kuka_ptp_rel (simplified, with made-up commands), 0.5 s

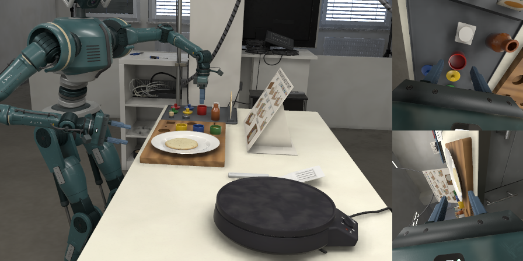R joints -37 44 -5 130 48 -6 72, 362 -197 921, 83 51 -24, -20 -12 -97, 50. L joints 99 77 -115 103 -92 74 -135, 405 420 930, 0 0 -100, 33 -94 0, 63. Torso joints 444. Base. Camera 1208 -1494 1432, -38 87 -30, 91 41 3

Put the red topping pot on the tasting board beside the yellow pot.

R: PTP_REL {A1 0.06, A2 0.00, A3 -0.02, A4 -0.03, A5 0.02, A6 -0.03, A7 0.01}
L: PTP_REL {A1 -1.92, A2 -0.83, A3 -0.54, A4 -0.89, A5 -0.62, A6 -2.31, A7 0.16}
